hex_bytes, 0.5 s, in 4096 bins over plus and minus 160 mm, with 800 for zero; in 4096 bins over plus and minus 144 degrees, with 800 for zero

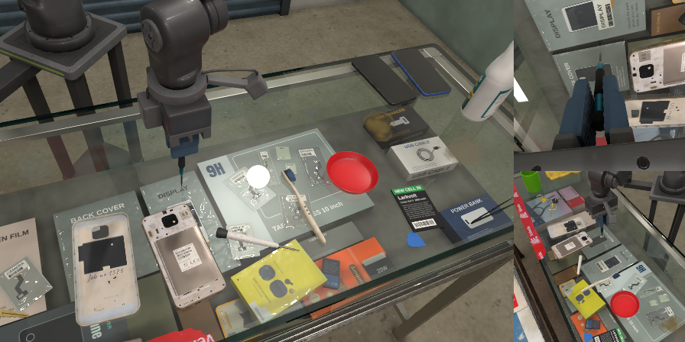R -61 433 381, 1 100 0, 41 -1 -91, 11. Camera 537, 8 79 61, 99 -10 0

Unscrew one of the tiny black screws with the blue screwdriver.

7DC7FE89D800800800E54
